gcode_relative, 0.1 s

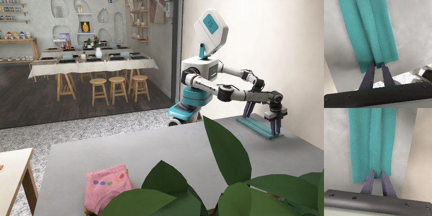R 637 -132 808, 17 20 -97, 66 71 26, 24. L 419 30 806, -15 -19 -97, -66 -72 24, 24. Base. Camera 641 -1550 1478, -48 79 -38, 85 52 0

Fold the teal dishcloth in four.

T1 G91 G1 X1.4 Y1.8 Z0.6 A0.2 B-0.1 C0.0 S24.2
T2 G91 G1 X1.2 Y1.6 Z0.8 A0.2 B-0.2 C0.0 S23.6
